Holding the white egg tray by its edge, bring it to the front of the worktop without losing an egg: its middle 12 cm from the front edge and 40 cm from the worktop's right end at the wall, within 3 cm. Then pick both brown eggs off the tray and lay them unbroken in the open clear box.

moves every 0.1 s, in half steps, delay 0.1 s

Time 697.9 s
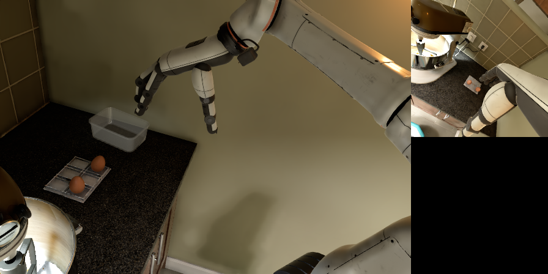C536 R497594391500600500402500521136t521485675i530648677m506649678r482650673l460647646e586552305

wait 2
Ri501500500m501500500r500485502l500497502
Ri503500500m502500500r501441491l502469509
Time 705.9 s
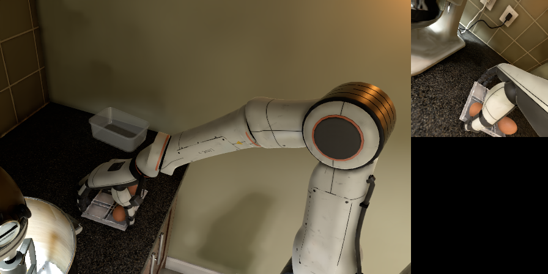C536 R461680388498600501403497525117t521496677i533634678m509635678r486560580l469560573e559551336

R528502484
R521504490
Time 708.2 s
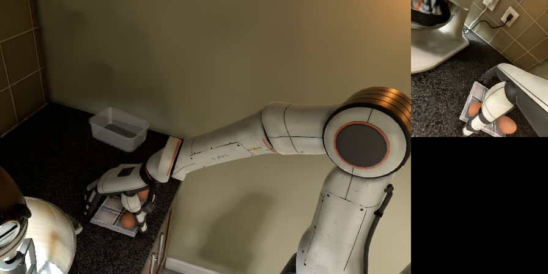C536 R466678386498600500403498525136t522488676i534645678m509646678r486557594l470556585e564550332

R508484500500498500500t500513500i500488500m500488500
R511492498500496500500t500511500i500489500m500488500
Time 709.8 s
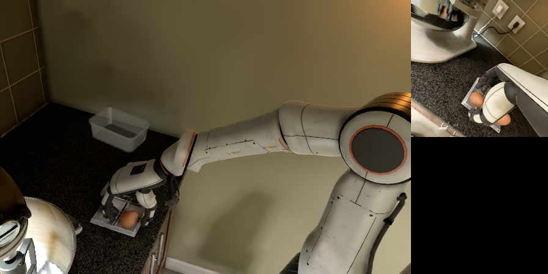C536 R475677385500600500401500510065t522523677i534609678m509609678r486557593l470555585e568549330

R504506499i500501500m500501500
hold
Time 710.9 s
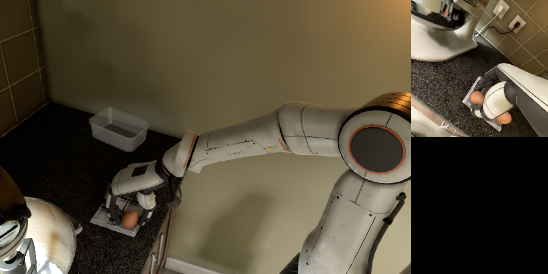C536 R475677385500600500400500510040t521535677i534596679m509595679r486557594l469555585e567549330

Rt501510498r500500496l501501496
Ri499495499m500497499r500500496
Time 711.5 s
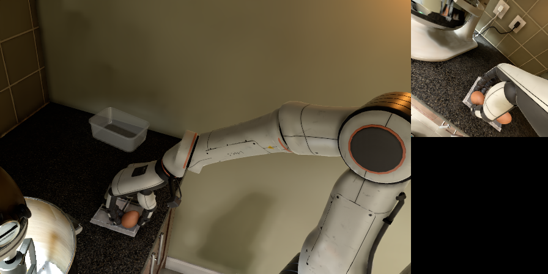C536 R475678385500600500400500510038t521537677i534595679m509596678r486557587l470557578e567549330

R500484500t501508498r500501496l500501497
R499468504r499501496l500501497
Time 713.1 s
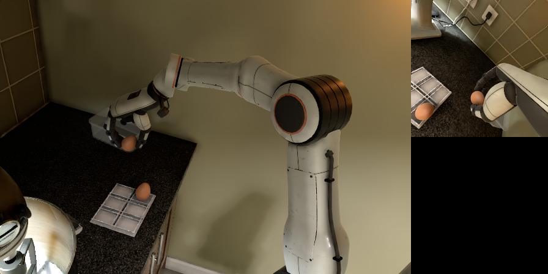C536 R461655443504600507400504508037t521537676i534595678m509595677r485561579l469559572e548561362

R477500595506500501500
R478498593506500499500
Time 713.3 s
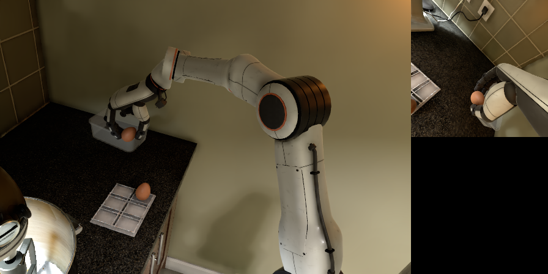C536 R458655454504600508400504507037t521537676i534595678m509595677r485561579l469559572e544567370

R477498595508500500500
R478500591
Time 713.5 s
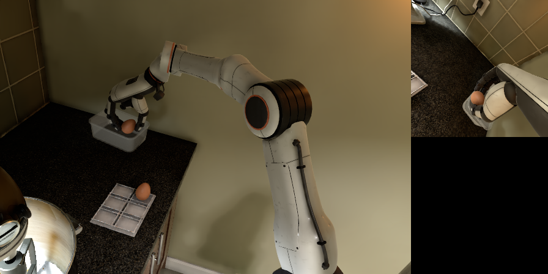C536 R455655465505599510400504507037t521537676i534595678m509595677r485561579l469559572e540574378

R480500584506500501500
R482498572506498501500
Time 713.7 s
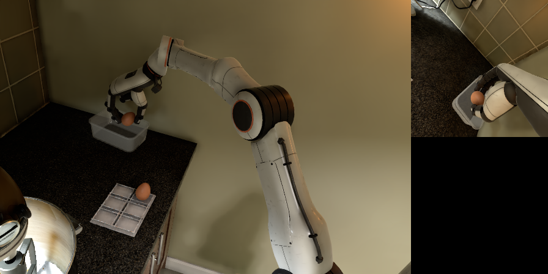C536 R453655473505599511400504507037t521537676i534595678m509595677r485561579l469559572e539578382

R487496550506498501500
R494498529
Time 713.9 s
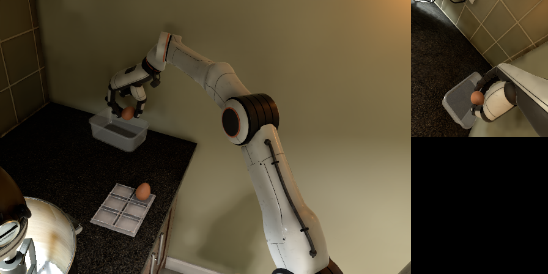C536 R451656483505599512400505507037t521537676i534595678m509595677r485561579l469559572e535591390

R497496512
R500496502
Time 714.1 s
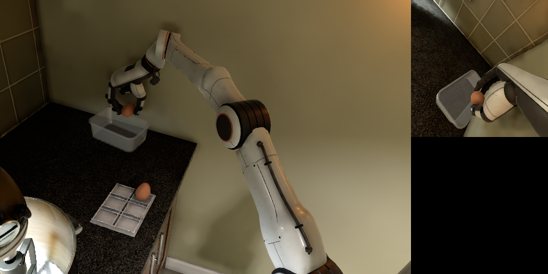C536 R450656486505599513400504507037t521537676i534595678m509595677r485561579l469559572e534593392

hold
hold
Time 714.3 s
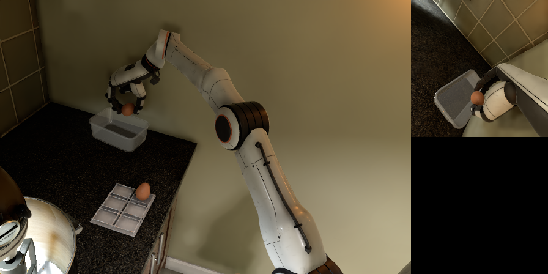C536 R450656486505599514400504507037t521537676i534595678m509595677r485561579l469559572e534593391

hold
hold
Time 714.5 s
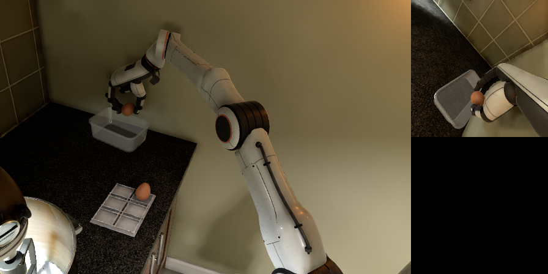C536 R450656486505599514400504507037t521537676i534595678m509595677r485561579l469559572e534593391

R501494496
hold
hold
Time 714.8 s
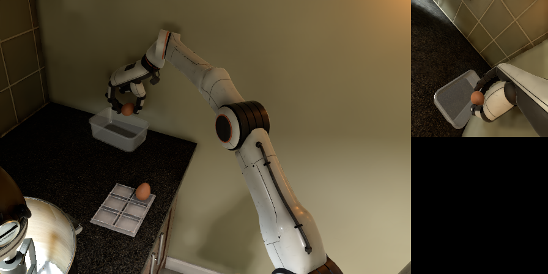C536 R450655486505599514400504507037t521537676i534595678m509595677r485561579l469559572e534593391

hold
R501510496
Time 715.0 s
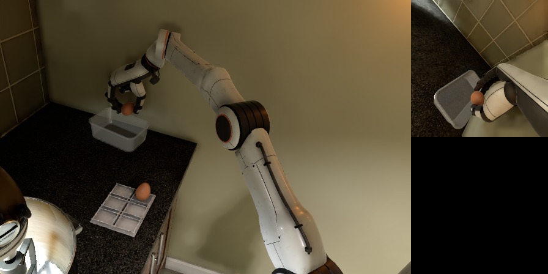C536 R450655486505599514400504507037t521537676i534595678m509595677r485561579l469559572e534593391

R499524494
R497540493502498500500
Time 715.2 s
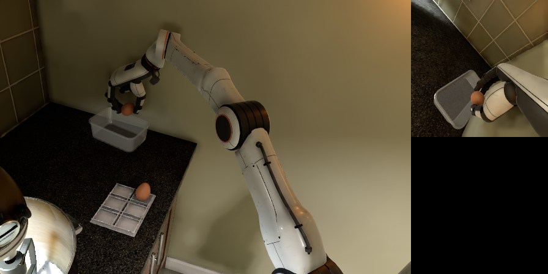C536 R450657485505599514400504507037t521537676i534595678m509595677r485561579l469559572e534592391

R497550495
R499554496
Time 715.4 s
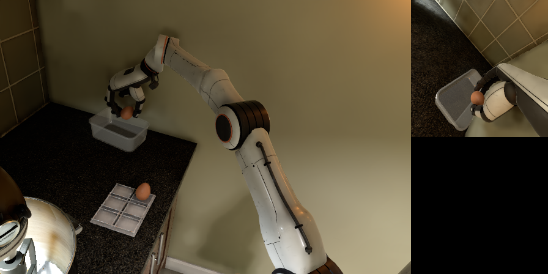C536 R449662485505599514400504506037t521537676i534595678m509595677r485561579l469559572e534592391

R500552498
R500538498
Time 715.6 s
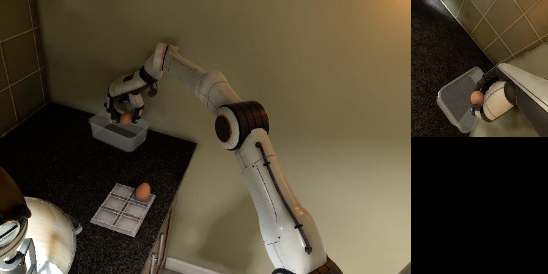C536 R449667485505599514400504506037t521537676i534595678m509595677r485561579l469559572e534593391

R503526497
R503516497
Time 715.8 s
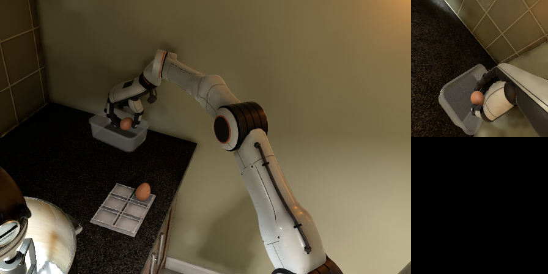C536 R449673485505599514400504506037t521537676i534595678m509595677r485561579l469559572e534594392

R502514498
R500514498
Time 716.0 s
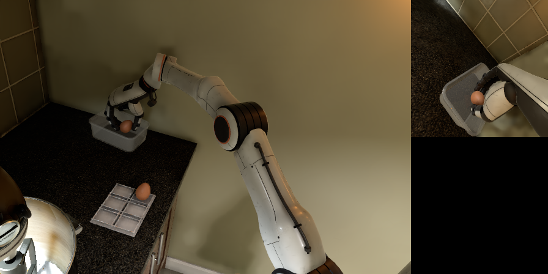C536 R449675485505599515400504506037t521537676i534595678m509595677r485561579l469559572e534594392

R500512498t501507499i500495499m500497499
Rt500503500i500498500m500499500
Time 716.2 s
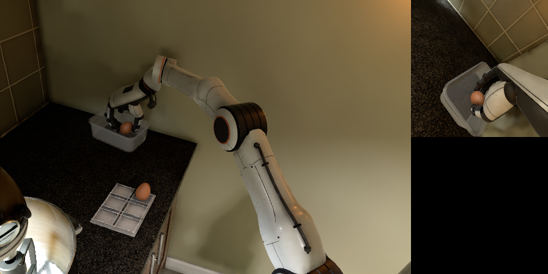C536 R449677485505599515400504506037t521537676i534595678m509595677r485561579l469559572e533595392

R503500497t500499500i500501500m500501500
Rt500499500i499502500m500502500
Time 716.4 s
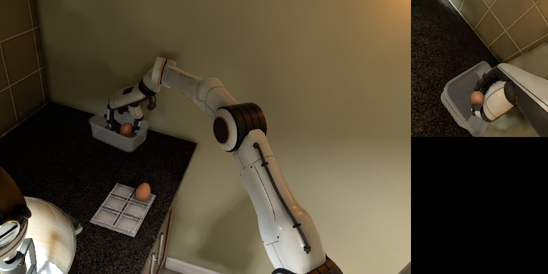C536 R449677485505599515400504506038t521536677i534595678m509596678r485561579l469559572e534594392

Rt500498500i500502500m500502500
R500498498t500498500i500502500m500503500
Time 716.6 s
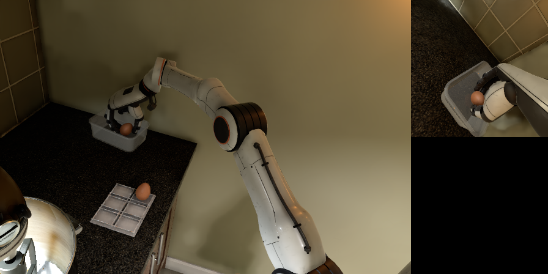C536 R449678485505599515400504506041t521535677i534597678m509597678r485561579l469559572e534594392

Rt500495500i500507500m500505500r500499502l500499502
Ri500506500
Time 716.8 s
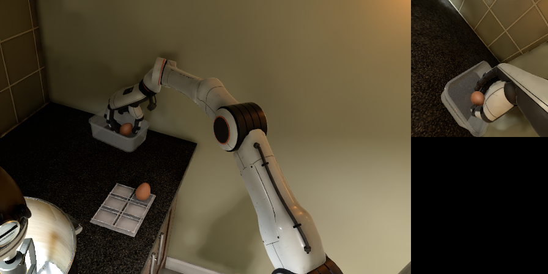C536 R449678485505599515400504506043t521534677i534598678m509599678r485561579l469559572e533595392

Rt501497500m500503500r500497508l501497507
Rr500498506l501499504
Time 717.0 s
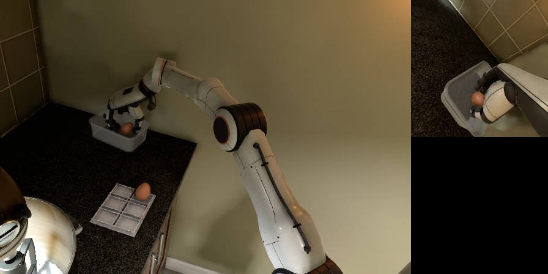C536 R449678485505599515400504506051t521530677i534603678m509602678r485560581l468558574e533595392

Rm500501500r501496506l501498507
Rr501498505l501499506
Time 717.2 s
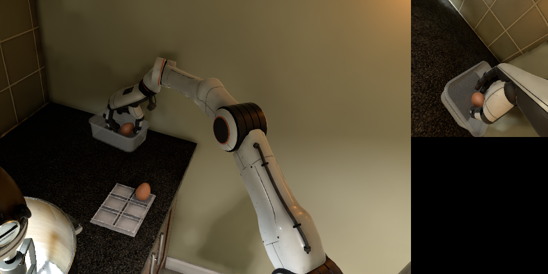C536 R449678485505599515400504506052t521530677i534603679m509603678r486558587l469557578e533595392

hold
Rr500500503
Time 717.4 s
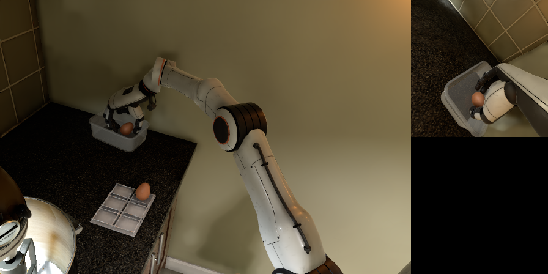C536 R449678485505599515400504506052t521530677i534603679m509603678r487556590l469556583e533595392

Rr499501502l501500501
Rr499501502
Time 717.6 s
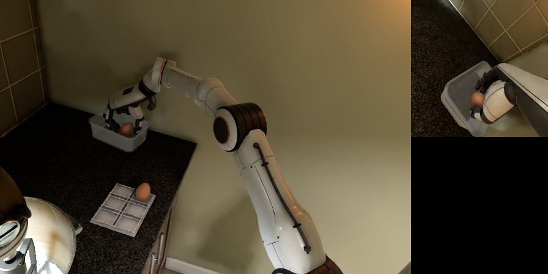C536 R449678485505599515400504506052t521530677i534603679m509603678r486556591l470556584e533595392

R502494498l500500501
R502482498r500501501
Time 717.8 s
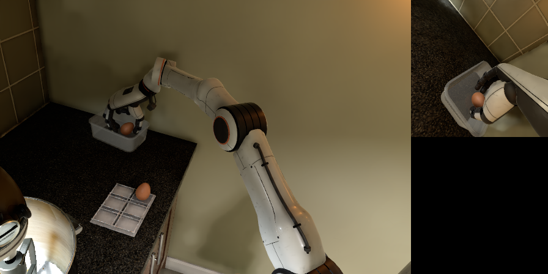C536 R449678485505599515400504506052t521530677i534603679m509603678r486557593l470556584e534595392

R500464498
R500436498r500500501
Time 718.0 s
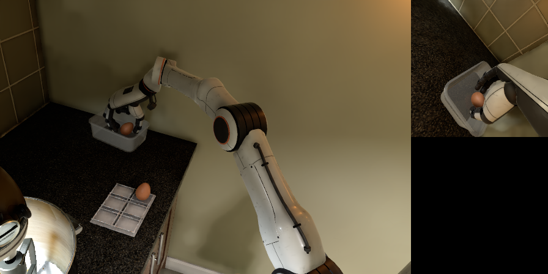C536 R449675485505599515400504506052t521530677i534603679m509603678r486557593l469556585e534594392

R504416493t500498500i500502499m500502500
R512414472t500497500i500503499m500504500
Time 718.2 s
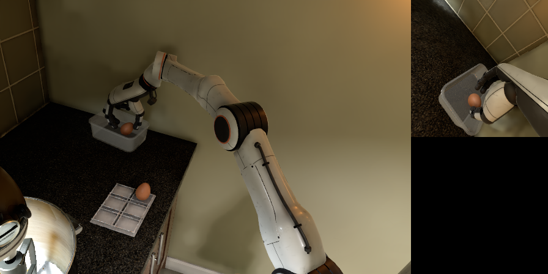C536 R449668485504599515400504506052t521530677i534603678m509603678r486557594l469556585e534592390

R522428447496502499500t500497500i500503500
R530456427496504501500
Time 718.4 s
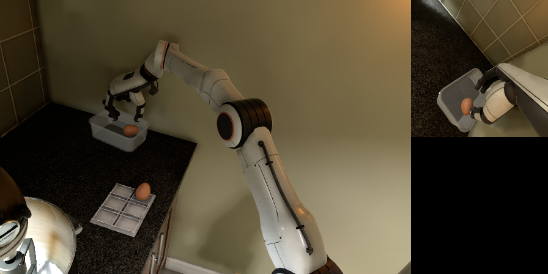C536 R451659481504599515400503506056t521528677i534605678m509606678r486557594l469556585e537584386

R535486415494504501500
R539500406494502501500
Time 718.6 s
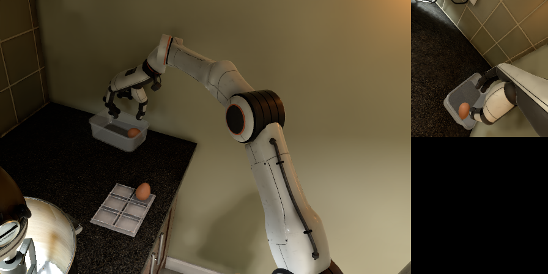C536 R454656473504599513400503508059t521527677i534607678m509607678r486557594l469556585e541574378

R539500402494504501500
R543502397492504500500
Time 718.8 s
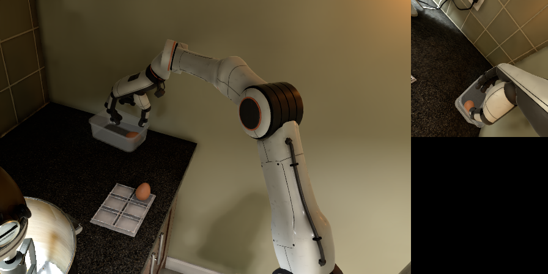C536 R458656463503599511400502509059t521527677i534607678m509607678r486557594l469556585e545566370

R543504397491504502500
R542508401491504502500
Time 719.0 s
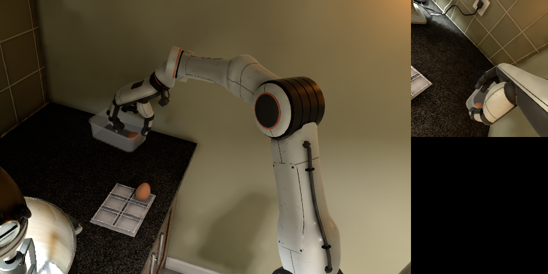C536 R462656454503600510401502510059t521527677i534607678m509607678r486557594l469556585e548563366

R542512399492504500500
R542514399492504500500
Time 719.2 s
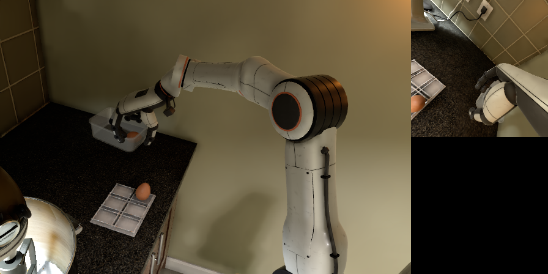C536 R467657441501600507401501512059t521527677i534607678m509607678r486557594l469556585e554556354

R540514398492502500500
R539514404492502500500
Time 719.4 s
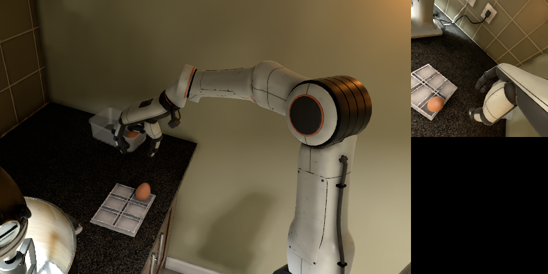C536 R472659429501600504401500514059t521527677i534607678m509607678r486557594l469556585e559553346

R535514415494504501500
R526510434494502501500
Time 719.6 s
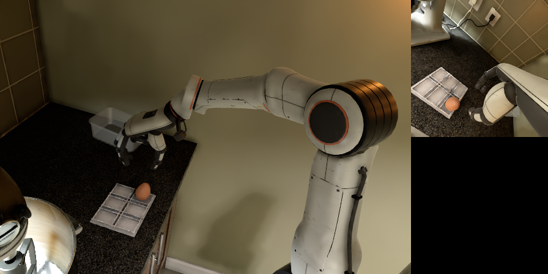C536 R476661419500600502401500515059t521527677i534607678m509607678r486557594l469556585e563551339

R518506457
R510504480496500499500
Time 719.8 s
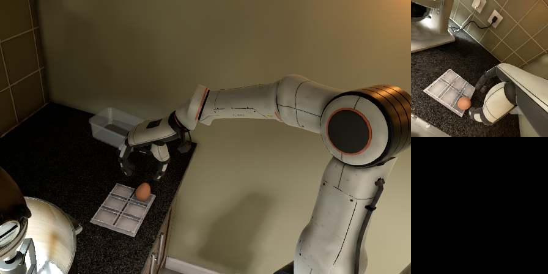C536 R479662413499600501401499516059t521527677i534607678m509607678r486557594l469556585e565550336

R504502493
hold
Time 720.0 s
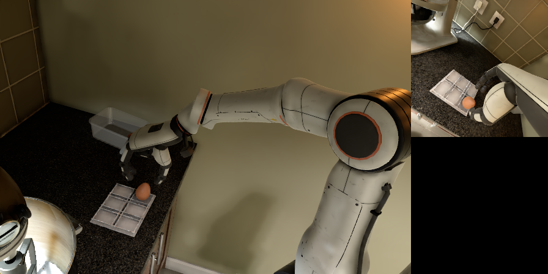C536 R480662411500600501401499516059t521527677i534607678m509607678r486557594l469556585e566550336

hold
hold
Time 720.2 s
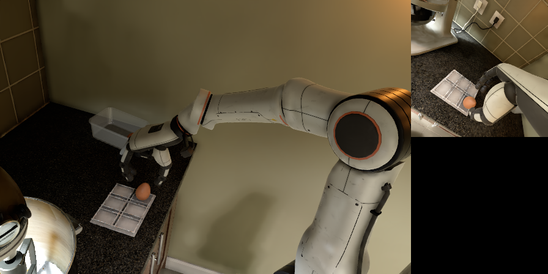C536 R480662411500600500401500516059t521527677i534607678m509607678r486557594l469556585e566550336

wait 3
R502500500
hold
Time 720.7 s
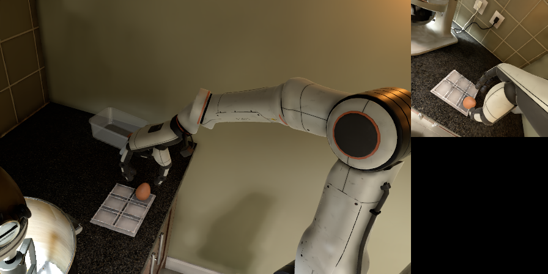C536 R480662411500600500401500516059t521527677i534607678m509607678r486557594l469556585e566550336

hold
R500510500
R500522500500498500500
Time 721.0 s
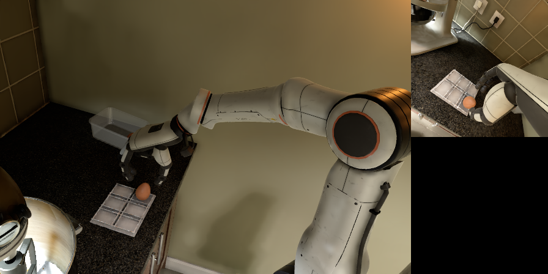C536 R480663411500600500401500516059t521527677i534607678m509607678r486557594l469556585e565550336

R500534498500496500500
R500538500500496500500
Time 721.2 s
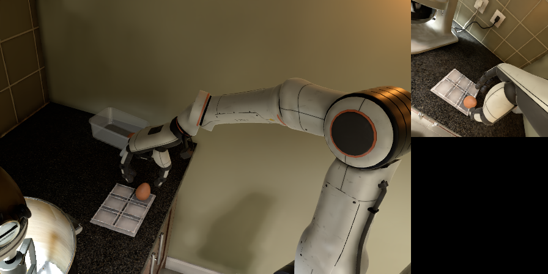C536 R480666411500600500401500515059t521527677i534607678m509607678r486557594l469556585e564550338

R500540500500496500500
R500542500502496500500
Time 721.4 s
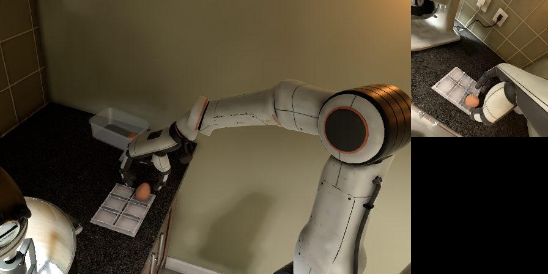C536 R480670411500600499401500513059t521527677i534607678m509607678r486557594l469556585e562551341

R502534500502496500500
R502524498
